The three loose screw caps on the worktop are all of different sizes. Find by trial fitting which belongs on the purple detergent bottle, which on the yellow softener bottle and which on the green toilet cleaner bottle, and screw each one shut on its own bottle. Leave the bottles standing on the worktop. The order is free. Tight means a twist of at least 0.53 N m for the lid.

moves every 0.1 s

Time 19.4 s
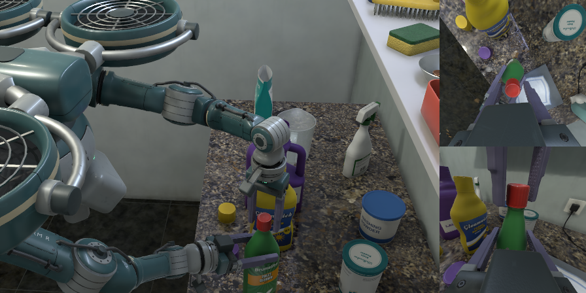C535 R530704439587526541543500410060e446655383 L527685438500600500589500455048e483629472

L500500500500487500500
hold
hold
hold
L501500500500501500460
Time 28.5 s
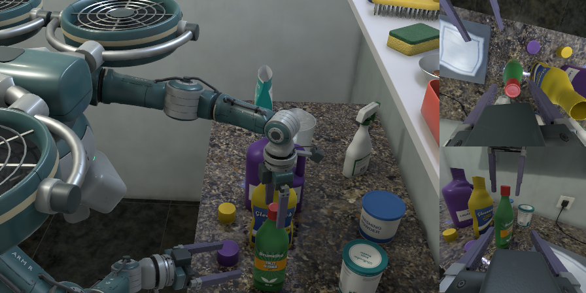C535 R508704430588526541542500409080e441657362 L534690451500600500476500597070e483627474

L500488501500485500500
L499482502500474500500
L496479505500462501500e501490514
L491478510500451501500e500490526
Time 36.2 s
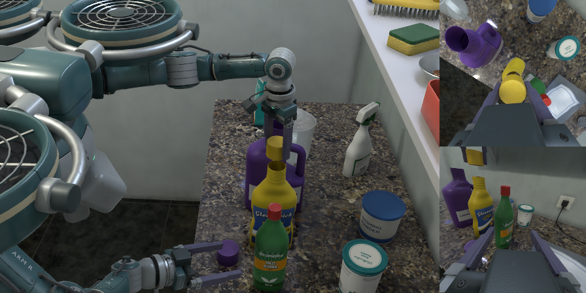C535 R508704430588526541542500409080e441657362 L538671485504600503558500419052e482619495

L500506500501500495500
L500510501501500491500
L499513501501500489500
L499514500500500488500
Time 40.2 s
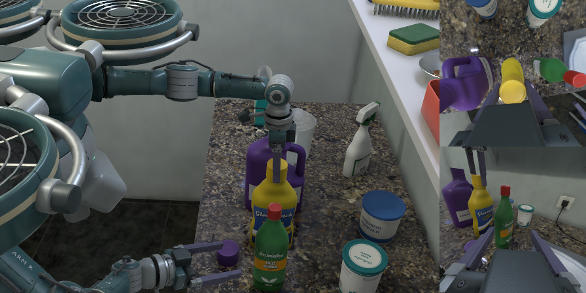C535 R509704430588525541542500409080e441657362 L539688485505600499476500403052e481627494

L499503500500525500500
L499503500500515500500
hold
hold
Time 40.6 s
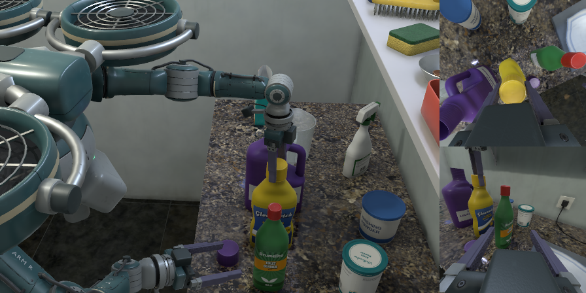C535 R509704430588525541542500409080e441657362 L539688485505600498454500411052e481627494

hold
R499498502500498500500 L499494500
R498495504500496500500 L499484499500499500500e499490506
R496490508500493500500 L495471494499495499500
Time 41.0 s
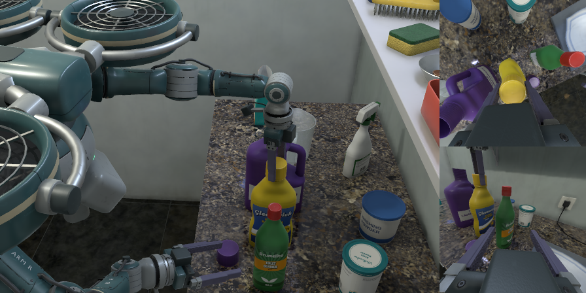C535 R508703431587526543544500410080e441656361 L539686485505600498454500411052e481626495

R495485511500490500500 L489465489499490500500
R494481517500486500500 L480468481499483500500
R495478520500484500500e511480492 L473476474500476501500
R496477524500483500500e513479496 L467486469500471500500
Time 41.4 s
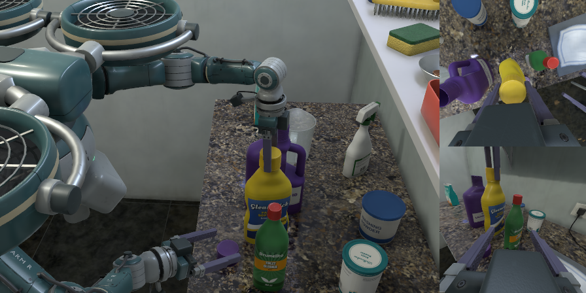C535 R506696436579526556558500419080e444651358 L532674478506600499473500404052e479623502

R497477525500483500500e513480499 L465494467500468501500
R499478527500483500500 L464499466499466501500
R502479527500485500500 L465500466499466501500
R505484527500488500500 L469500470499468500500
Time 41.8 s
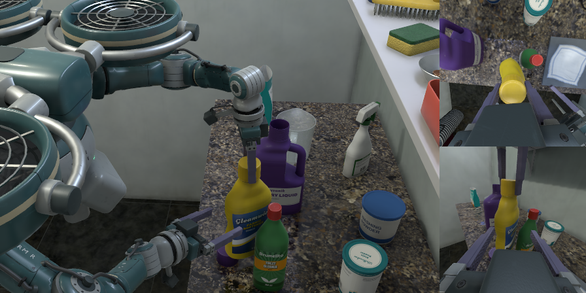C535 R506688446564526572575499434080e449644359 L519673466506600501516500401052e477625504

R508489527501492500500 L475499476499472500500e502500496
R511493526501495500500 L483500484499478501500e502496497
R512497524 L490499490499485501500e502494498
R511499520 Le501499498
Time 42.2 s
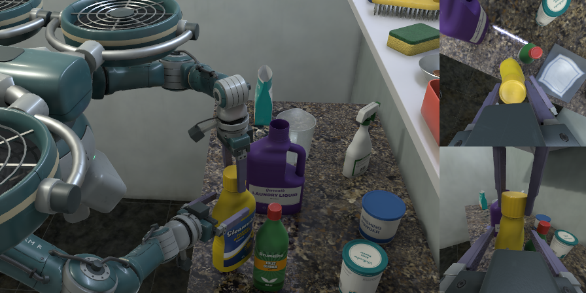C535 R510685456558525577580500440080e452644366 L511673459505600502546500411052e478625503

R510500516 L499499498500497500500
R508500511
R506501507
hold
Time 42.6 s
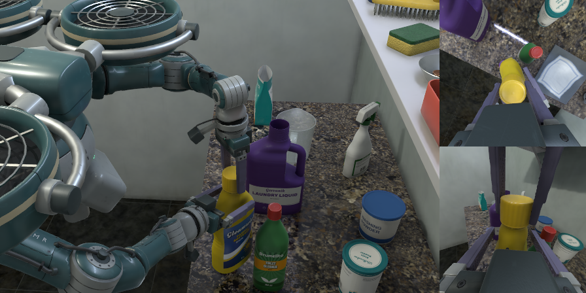C535 R513685461558525577580500440080e452646372 L511673458505600503548500412052e478625502

hold
hold
R500500500500500500460
R500500500500500500460
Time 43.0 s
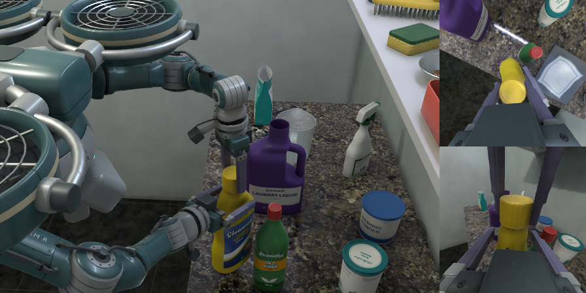C535 R513685462558525577580500440080e452646372 L511673458505600503548500412052e478625502

R500500500500500500460
hold
R500500500500500500460
R500500500500500500460
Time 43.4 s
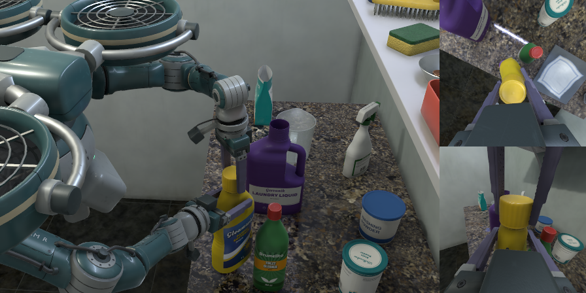C535 R513685461558525577580500440061e452646372 L511673458505600503548500412052e478625502

R500500500500500500490
R500500500500500500490
R500500500500500500490
R500500500500500500490
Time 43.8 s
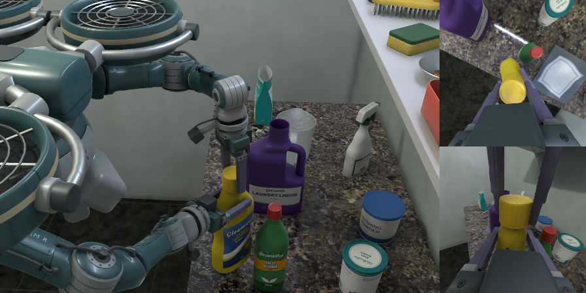C535 R513685461558525577580500440059e452646372 L511673458505600503548500412052e478625502

L500499500500502500500
L500499500500512500500
L500499500500524500500
L501500500500538500500
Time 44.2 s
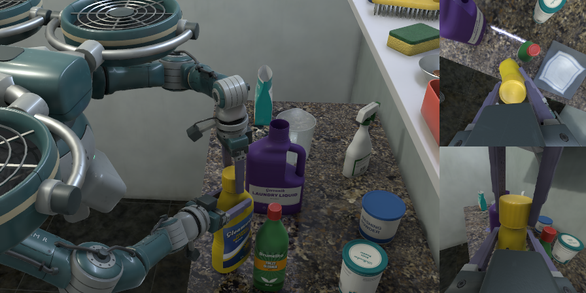C535 R513685461558525577580500440059e452646372 L511673458505600502534500406052e478625503

L501500500500546500500
L500499500500545500500
L500499500500538499500
L500499500500523499500
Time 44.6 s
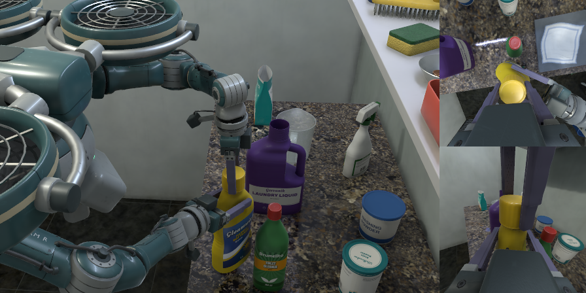C535 R513685462558526577580500440059e452646372 L511673458505600499479500402052e477625504

L500499500500510500500
hold
hold
R500500500500500500500 L501500500500500500516
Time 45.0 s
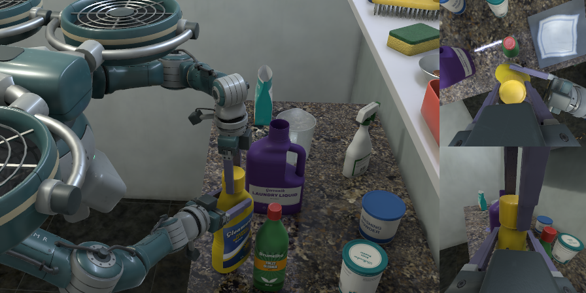C535 R513685461558526577580500440059e452646372 L511673458505600498470500404052e477625504

hold
hold
L500499500
hold
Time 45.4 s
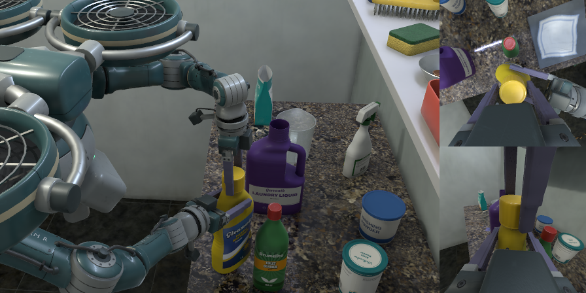C535 R513685461558526577580500440059e452646372 L511673458505600498470500404067e477625504

hold
hold
hold
L500500500500498500500
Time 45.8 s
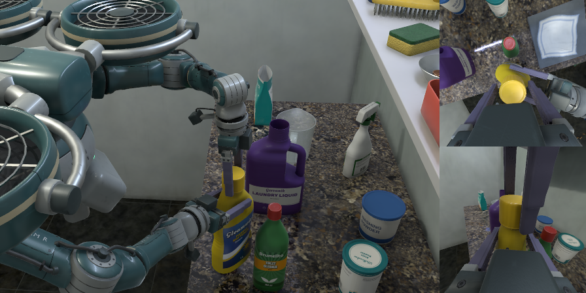C535 R513685461558526577580500440059e452646372 L511673458505600498470500404068e477625504

L500500500500490501500
R500499500 L500501500500480501500
L500501501500464502500e502498497
L499501501500451503500
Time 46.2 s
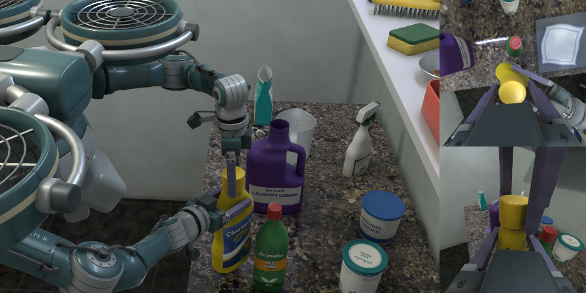C535 R513685462558526577580500440059e452645372 L511673458504600499495500400068e478625503

L500500501500444504500
L499500500499443503500
L500500500499442501500
L500501500500444500500
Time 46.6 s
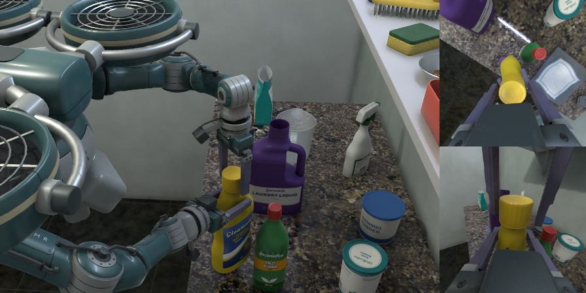C535 R513685461558526577580500440059e452645372 L510673458500600500565500424068e478626502

L500500500500454500500
L500501500500467500500
L500500500500482500500
hold
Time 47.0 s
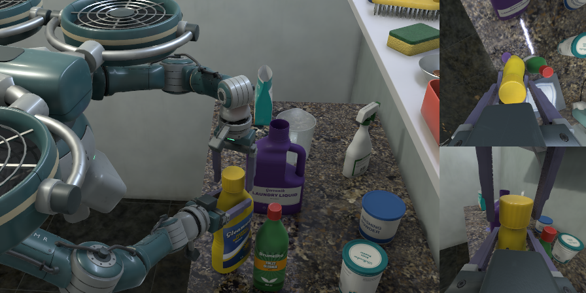C535 R513685461558526577580500440059e452645372 L510674458500600500593500463068e478627502

hold
hold
L500500500500500500492
hold
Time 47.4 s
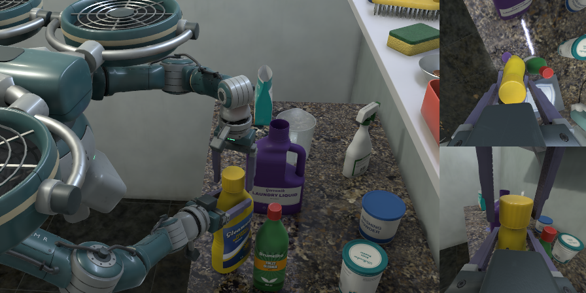C535 R513685461558526577580500440059e452645372 L510674458500600500593500464068e478627501

hold
hold
L500500500500500500492
hold
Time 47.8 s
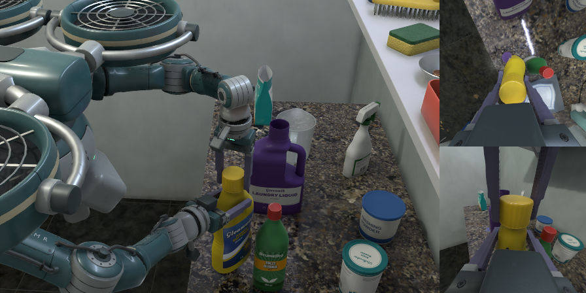C535 R513685461558526577580500440059e452645372 L510674458500600500593500464052e478627501

L501500500500500500492
hold
hold
hold
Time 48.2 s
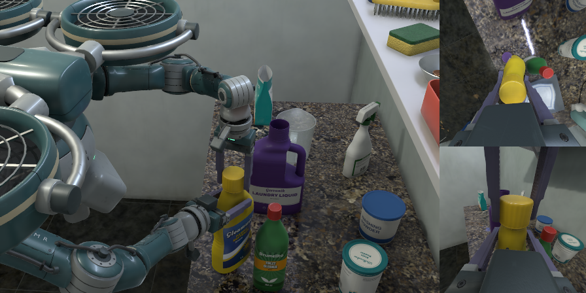C535 R513685461558526577580500440059e452645372 L510674458500600500593500464052e478627501

hold
hold
L500500500500514499500e500496502
L500500499500530499500
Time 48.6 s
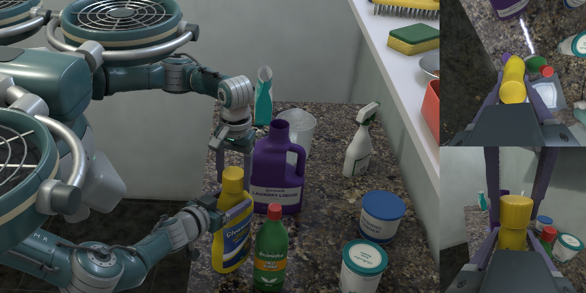C535 R513685461558526577580500440059e452645372 L510674458500600500589500455052e478626502

L500500499500547500500
L501500500500556500500
L500500500500561500500
L500500500500562500500
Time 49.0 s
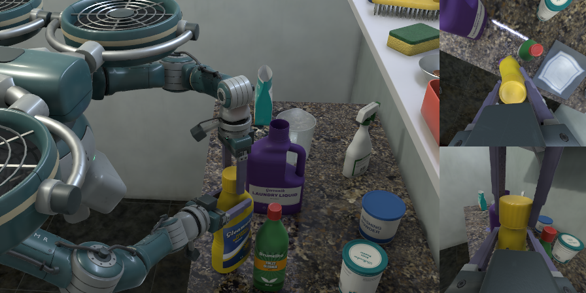C535 R513685461558526577580500440059e453645372 L510674458500600500535500406052e478625502

L500500500500563500500
L501500500500563500500
L500500500500563500500e500496501
L500500500500564500500
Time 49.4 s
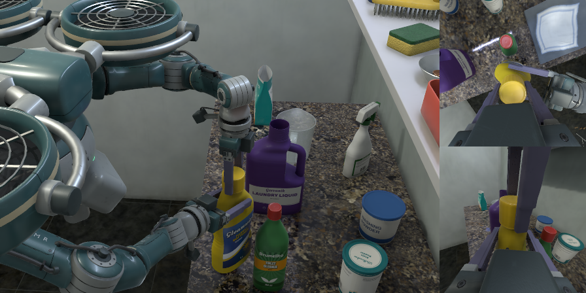C535 R513685462558526577580500440059e452645372 L510674458500600500454500411052e478625502

L500500500500564500500
L500500500500562500500
L500500500500555500500
L500500500501546500500
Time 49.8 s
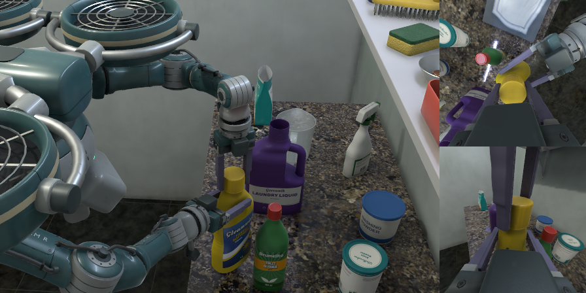C535 R513685462558526577580500440059e452645372 L510674458500600499405500470052e478624503

L500500500501535500500
L501500500501528500500
L501500500500522500500
L500499500500517500500
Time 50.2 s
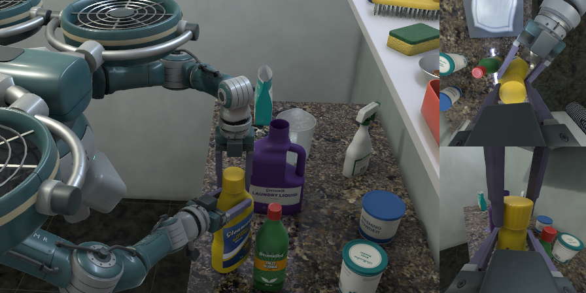C535 R513685461558526577580501439059e452646372 L510674458500600499400500505052e478624502

L500499501500513500500
L500499500501509500500
L501500500501505500500
hold
